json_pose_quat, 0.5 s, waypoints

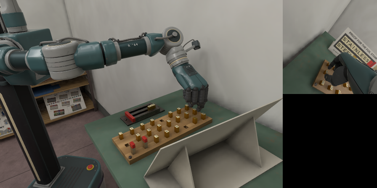R 760 -124 46, 0 0 -100, 70 -71 0, 7, tips 15 31 125, 15 63 126, 6 43 74, -10 41 65, -21 39 60. Camera 738 -672 353, -24 87 -43, 97 23 -9
{"arm": {"position": [0.760, -0.124, 0.046], "rotation": [0.002, -0.926, -0.378, 0.001], "gripper": 0.007, "thumb": [0.015, 0.031, 0.125], "index": [0.015, 0.063, 0.126], "middle": [0.006, 0.043, 0.074], "ring": [-0.010, 0.041, 0.065], "little": [-0.021, 0.039, 0.060]}}

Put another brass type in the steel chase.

{"arm": {"position": [0.761, -0.123, 0.034], "rotation": [0.000, -0.926, -0.378, -0.002], "gripper": 0.008}}
